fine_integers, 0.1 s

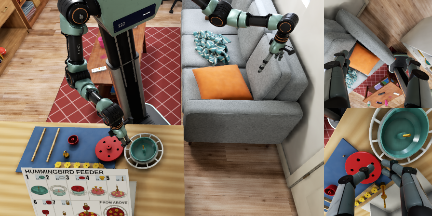R 414 -331 110, 0 0 -100, 99 12 0, 16, tips 0 -17 145, 12 16 147, -12 16 146. L 599 488 273, 0 0 -100, 0 -100 0, 126, tips 0 75 145, 12 -74 147, -12 -74 147. Base. Camera 981 -487 1111, -48 35 -80, 61 79 -3
41410,-33091,10961,-20781,-23543,7,1558,0,-1687,14521,1151,1596,14665,-1152,1567,14639,59900,48847,27262,-31382,-55,-11,12610,0,7513,14545,1152,-7408,14654,-1152,-7408,14654,0,0,0

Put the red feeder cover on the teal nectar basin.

40430,-34071,10805,-21285,-23065,-1,3483,0,-2793,14520,1151,2704,14665,-1152,2669,14641,59866,48786,27282,-31388,-58,-19,12610,0,7515,14544,1151,-7409,14653,-1152,-7409,14653,-16,6,0
